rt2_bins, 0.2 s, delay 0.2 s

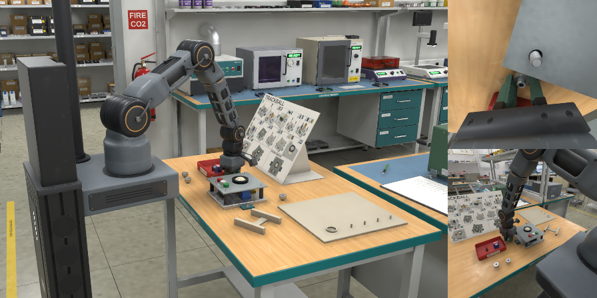R 494 118 15, 1 0 -100, -88 -47 -1, 25. Base. Camera -352 -1328 666, 47 83 -30, 87 -49 0

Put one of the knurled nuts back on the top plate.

0 132 116 157 128 127 89 214 128 128 128
